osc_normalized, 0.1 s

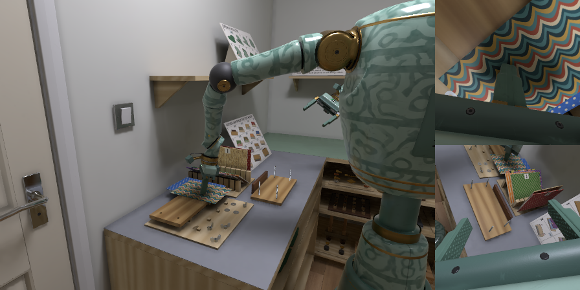R 469 150 330, -39 77 -50, 56 63 54, 110. L 194 637 57, -4 19 -98, 96 29 1, 0. Base. Camera -781 484 507, 96 9 -25, 10 -100 0

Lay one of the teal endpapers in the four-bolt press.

[0.000, 0.000, 0.000, 0.000, 0.000, 0.000, -1.00, -0.035, -0.010, 0.000, 0.000, 0.000, 0.000, 1.00, 0.000, 0.000, 0.000]
